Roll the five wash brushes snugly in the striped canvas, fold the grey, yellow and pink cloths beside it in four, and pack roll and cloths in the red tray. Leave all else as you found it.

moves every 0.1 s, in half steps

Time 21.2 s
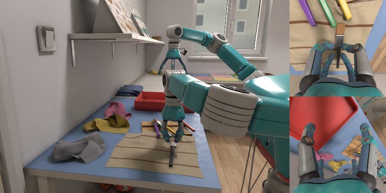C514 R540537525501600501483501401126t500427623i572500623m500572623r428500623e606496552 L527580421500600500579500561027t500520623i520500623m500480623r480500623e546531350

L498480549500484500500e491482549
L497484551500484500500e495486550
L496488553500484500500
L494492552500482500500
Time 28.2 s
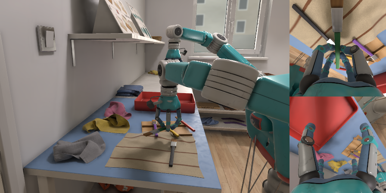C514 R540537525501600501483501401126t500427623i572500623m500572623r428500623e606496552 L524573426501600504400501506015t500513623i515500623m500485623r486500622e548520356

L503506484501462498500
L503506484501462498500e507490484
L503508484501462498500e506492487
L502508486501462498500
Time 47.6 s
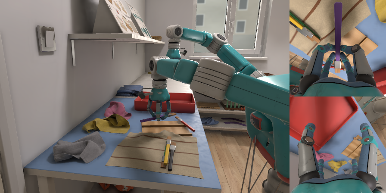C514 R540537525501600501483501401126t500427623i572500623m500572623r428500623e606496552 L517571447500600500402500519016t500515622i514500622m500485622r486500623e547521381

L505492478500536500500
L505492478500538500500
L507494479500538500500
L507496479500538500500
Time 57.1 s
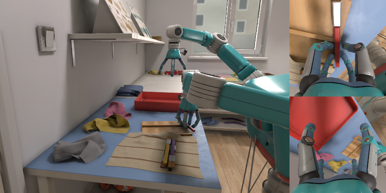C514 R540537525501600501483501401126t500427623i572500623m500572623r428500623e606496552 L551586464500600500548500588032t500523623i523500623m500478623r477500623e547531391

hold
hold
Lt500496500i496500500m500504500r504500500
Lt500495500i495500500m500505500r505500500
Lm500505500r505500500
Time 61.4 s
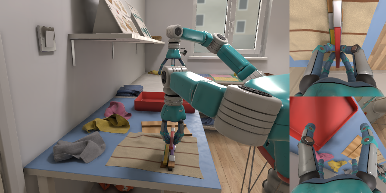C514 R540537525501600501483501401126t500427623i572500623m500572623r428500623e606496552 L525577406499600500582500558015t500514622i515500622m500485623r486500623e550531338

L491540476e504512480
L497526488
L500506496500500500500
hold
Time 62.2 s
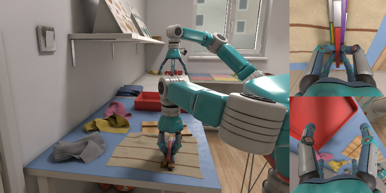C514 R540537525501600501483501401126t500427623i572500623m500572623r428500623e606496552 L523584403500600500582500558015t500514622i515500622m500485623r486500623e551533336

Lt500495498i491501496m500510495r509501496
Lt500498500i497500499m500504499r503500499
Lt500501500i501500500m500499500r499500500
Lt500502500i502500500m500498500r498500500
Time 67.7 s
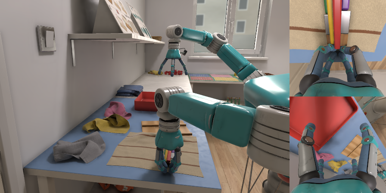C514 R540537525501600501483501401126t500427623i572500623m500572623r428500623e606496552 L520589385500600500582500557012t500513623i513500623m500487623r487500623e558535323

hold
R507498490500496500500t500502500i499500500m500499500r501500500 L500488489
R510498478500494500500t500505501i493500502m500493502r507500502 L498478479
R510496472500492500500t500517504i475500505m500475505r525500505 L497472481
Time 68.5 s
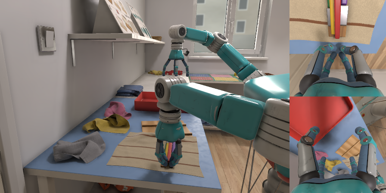C514 R543537516500600501492501400106t500439625i558500626m500558626r442500626e606495551 L520580382500600500580500560012t500513624i513500623m500487623r487500623e560532321

R511502474500490500500t500503500i496500500m500496500r504500500 L509472504500470500500t500501500m500499500r499500500
R511502474500492500500t500515500i479500499m500479499r521500499 L510472507500464500500
R511502474500492500500t500503499i500500498m500500498r500500498 L512474508500462500500t500502500i502500500m500498500r498500500
R511504474500492500500t500501499i502500499m500502499r498500499 L516478509500462500500
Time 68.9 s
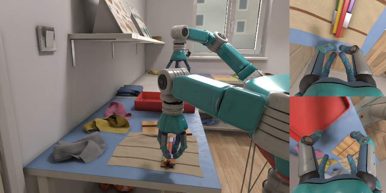C514 R545538511500600501499501400091t500446625i550500625m500550625r450500625e606495550 L522575383500600500561500579014t500514624i513500623m500486623r486500623e560530322

R511504476500492500500t500503499i498500499m500498499r502500499 L517480512500462500500t500503500i504500500m500497500r497500500
R512506477500492500500t500498499i505500498m500505498r495500498e501494494 L518480514500462500500i503500500
R512506477500492500500t500501499i501500498m500501498r499500498 L518482514500462500500t500503500i504500500m500497500r496500500
R513506475500490500500t500498499i504500499m500504499r496500499 L519484515500462500500e502482505
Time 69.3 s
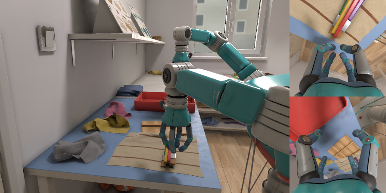C514 R547540506500600501505501400097t500445623i555500623m500555623r445500623e606494549 L526572386500600500537500593020t500517624i517500623m500484623r483500623e560528323

R513506475500490500500t500502500i501500500m500501500r499500500 L519486515500460500500t500503500i503500500m500496500r496500500
R512506477500492500500t500506500i494500500m500494500r506500500 L519488517500460500500m500497500
R512506477500492500500t500504500i497500500m500497500r503500500 L521490518500462500500t500503500i503500500m500496500r497500500
R512510477500492500500t500507500i491500500m500491500r509500500 L521490518500462500500
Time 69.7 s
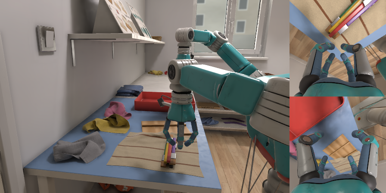C514 R550542501501600501512501401090t500449623i552500623m500552623r448500623e605494548 L530570390500600500509500600026t500520624i520500623m500480623r480500623e560525324

R514510478499492502500t500515499i479500498m500479498r521500498 L521490518500462500500t500503500i504500500m500497500r497500500
R513510480500492500500t500501500i498500500m500498500r502500500 L521492518500462500500
R513508480500492500500t500506500i487500499m500487499r513500499 L522494519500462500500t500504500i503500500m500497500r497500500
R512510479498492499500t500496500i506500500m500506500r494500500 L521496518500462500500i502500500
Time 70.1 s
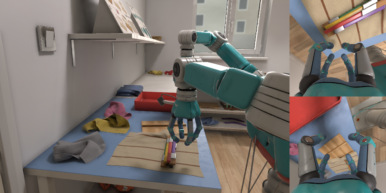C514 R552545497500600501517501402071t500456623i540500623m500540623r460500623e604494548 L534569394500600500480500598033t500523624i523500623m500477623r477500623e559523326

R513510480500492500500t500499500i503500500m500503500r497500500 L521494518500462500500t500503500i503500500m500496500r497500500
R513512480500490500500t500498500 L521494518500462500500r497500500
R513512480499490502500t500502500i501500500m500501500r499500500e501494494 L522496519500462500500t500503500i504500500m500496500r496500500
R515512481500492500500i499500500m500499500r501500500 L521498518500462500500
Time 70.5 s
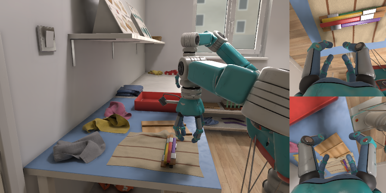C514 R555548492500600500524500403075t500456623i544500623m500544623r456500623e604494547 L538569398500600500454500589039t500526624i526500623m500474623r474500623e558522328

R515512481500492500500t500504500i496500500m500496500r504500500 L521496518500462500500t500503500i503500500m500497500r497500500
R513514482500492500500t500504500i493500500m500493500r507500500 L521498518500462500500
R512514483500492500500t500512498i481500497m500481497r519500497 L521498518500462500500t500502500i502500500m500498500r498500500e498486514
R514514482500492500500t500502500i497500500m500497500r503500500 L521498518499462502500
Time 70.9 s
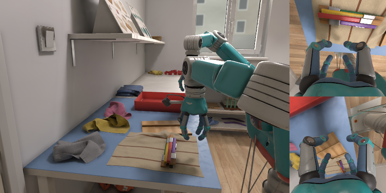C514 R557552489500600501530501405057t500464622i533500622m500533622r467500622e603494546 L542569402500600500431500572044t500529624i529500623m500471623r471500623e558520331

R514514482500492500500t500512498i485500497m500485497r515500497 L522498519499462502500
R514514482499492502500t500499501i504500501m500504501r496500501 L521498518500462500500r499500500
R514514482499492502500t500501501i501500501m500501501r499500501 L521498518500460500500
R514514482500490500500t500498501 L521500518500462500500
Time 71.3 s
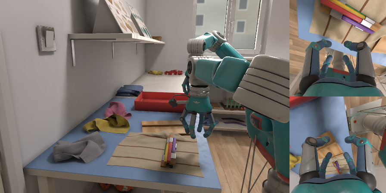C514 R560555485500600500535500407054t500466623i533500623m500533623r467500623e601494545 L546569406500600500413500550045t500529624i529500623m500471623r470500623e557517334

R514514484500490500500i501500501m500501501r499500501 L521500518500462500500
R514516484500492500500t500505499i493500499m500493499r507500499 L520500520500462500500
R514516484500492500500t500503500i497500500m500497500r503500500 L522500521500462500500
R514516484500492500500t500506499i491500498m500491498r509500498 L521500518500462500500
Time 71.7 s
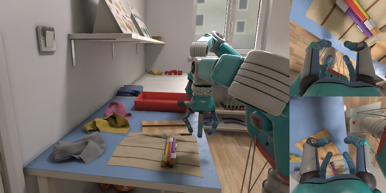C514 R563559481500600501542501409047t500469623i530500623m500530623r470500623e600494544 L550570410500600500403500524045t500529624i529500623m500471623r470500623e556516338

R514516484500492500500t500515495i479500492m500479492r521500492 L521500518500462500500e500484515
R515516485500492500500t500503499i495500499m500495499r505500499 L521500518500462500500
R515516487500492500500t500497501i506500502m500506502r494500502 L521500518500462500500
R513516486500492500500e494498493 L521502518500462500500
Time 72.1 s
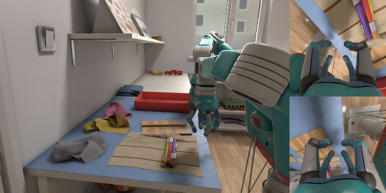C514 R566563478500600501547501412038t500473622i524500622m500524622r476500622e598495542 L554570414500600500400500495045t500529624i529500623m500471623r470500623e555513342

R513518486498492499500e495498491 L520500520500462500500
R515516487500492500500 L520500520500462500500
R515518487500490500500 L521502518500460500500
R513518486499490502500 L521502518500462500500
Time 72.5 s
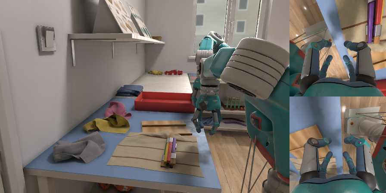C514 R568568476500600500553500415046t500470623i529500623m500529623r471500623e596495540 L558571418500600500406500467045t500529624i529500623m500471623r470500623e555510346

R515518487499492502500 L521500518500462500500
R514518489500492500500 L520500520499462502500
R514516489500492500500 L519502517499464502500
R510510493 L510500511500476500500
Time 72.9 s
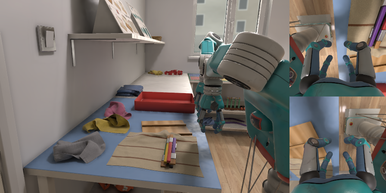C514 R571572473500600500558500418046t500470623i530500623m500530623r470500623e594496539 L562572422500600500417500444045t500529624i529500623m500471623r470500623e555508351

L505498502
R501498498
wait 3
R503496499
R503494499
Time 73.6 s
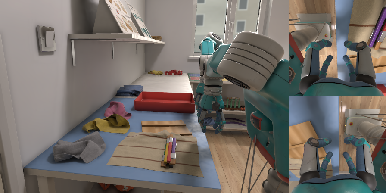C514 R571572473500600500558500418046t500470623i530500623m500530623r470500623e594496539 L562572422500600500418500442045t500529624i529500623m500471623r470500623e555508351

hold
hold
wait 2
R500498500e499494497 L502500501e502492501
R500500500e497490497 Le501486503
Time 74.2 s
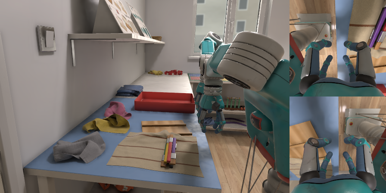C514 R571572473500600500558500418046t500470623i530500623m500530623r470500623e594496538 L562572422500600500418500442045t500529624i529500623m500471623r470500623e555507351

Re495484496 Le501484503
Re494482493 Le498484504
Re492478492 Le498482504
Re491476491 Le498480505
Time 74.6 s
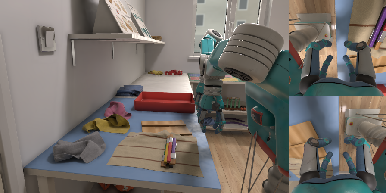C514 R571572473500600500558500418046t500470623i530500623m500530623r470500623e593491537 L562572423500600500418500442045t500529624i529500623m500471623r470500623e555503352

Re491474491 Le498478505
Re490474489 Le498476505
Re490474489 Le498476505
Re490474489 L503498499e498478505
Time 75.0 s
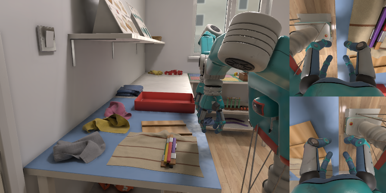C514 R571572473500600500558500418046t500470623i530500623m500530623r470500623e591486535 L562572423500600500418500442045t500529624i529500623m500471623r470500623e554498354

Re491476490 Le498478505
R501496498e491480491 Le498480505
Re492484492 L503496499e498484505
Re494486493 Le498486504
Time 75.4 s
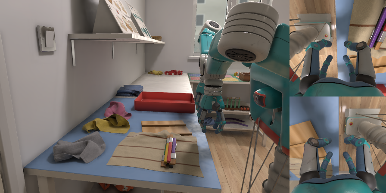C514 R571572473500600500558500418046t500470623i530500623m500530623r470500623e589481533 L562572422500600500418500443045t500529624i529500623m500471623r470500623e554494355

R502496501e495488496 Le499490502
Re499492497
hold
hold
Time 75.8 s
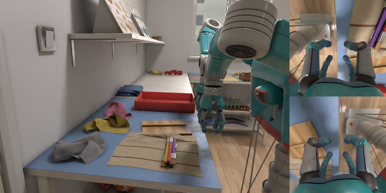C514 R571572473500600500558500418046t500470623i530500623m500530623r470500623e589480532 L562572422500600500418500442045t500529624i529500623m500471623r470500623e554493356

hold
hold
hold
B498500500
B488500500
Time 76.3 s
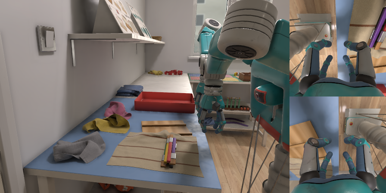C514 R571572473500600500558500418046t500470623i530500623m500530623r470500623e589480532 L562572422500600500418500442045t500529624i529500623m500471623r470500623e554493355

B473500500
R508494497500500500500 B460500500
B453500500
B453500500
